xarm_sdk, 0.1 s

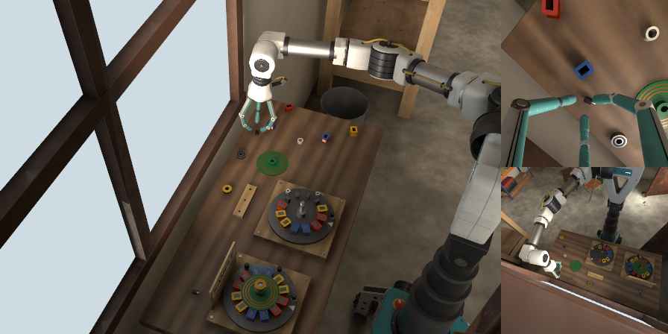R 735 -205 36, 6 3 -100, -40 92 0, 32, tips 0 -22 199, 19 11 199, -20 11 199. Base. Camera 147 951 1386, 30 -56 -77, -89 -46 0
arm.set_servo_cartesian([734.5, -204.7, 35.8, 180.0, 4.0, -156.6])
arm.set_gripper_position(154)
arm.move_thumb(0.0, -22.5, 199.3)
arm.move_index(18.8, 11.0, 199.2)
arm.move_middle(-19.6, 11.2, 199.3)
base.move(0.0, 0.0, 0.0)

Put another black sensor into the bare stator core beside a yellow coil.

arm.set_servo_cartesian([733.1, -205.4, 34.2, 179.9, 4.0, -163.1])
arm.set_gripper_position(142)
arm.move_thumb(0.0, -20.5, 199.3)
arm.move_index(16.8, 10.0, 199.2)
arm.move_middle(-17.6, 10.2, 199.3)
